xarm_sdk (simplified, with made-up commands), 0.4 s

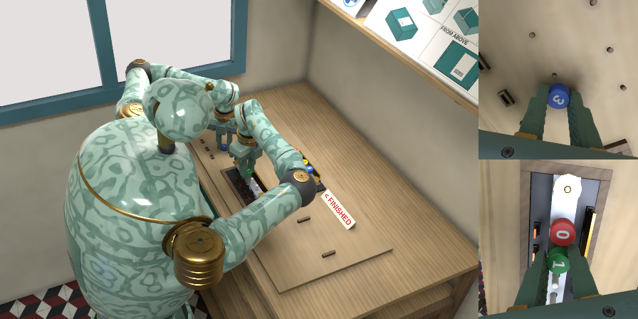R 415 154 75, 0 -1 -100, 94 33 0, 22. L 420 344 29, -1 -1 -100, 77 -64 0, 22. Base. Camera -89 -834 1080, 33 68 -65, 91 -41 2
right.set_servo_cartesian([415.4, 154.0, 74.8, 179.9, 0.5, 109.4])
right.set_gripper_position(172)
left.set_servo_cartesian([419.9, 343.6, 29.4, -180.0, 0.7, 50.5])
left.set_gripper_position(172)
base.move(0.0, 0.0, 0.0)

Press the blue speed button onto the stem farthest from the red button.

right.set_servo_cartesian([415.1, 153.9, 78.3, 180.2, 0.6, 109.4])
right.set_gripper_position(0)
left.set_servo_cartesian([420.0, 343.9, 29.8, -180.0, 0.8, 50.5])
left.set_gripper_position(0)
